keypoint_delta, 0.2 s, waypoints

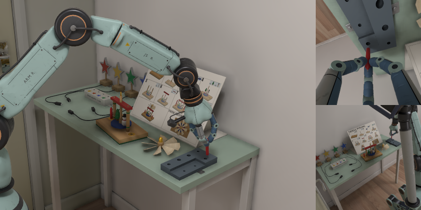R 169 635 1265, 32 94 12, 15 -17 97, 5, tips 0 -11 146, 7 6 146, -9 5 146. Base. Camera 724, 1 38 93, 100 -2 0

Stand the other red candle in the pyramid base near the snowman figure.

R500492500501500504499501496t500514492i482487487m518490488
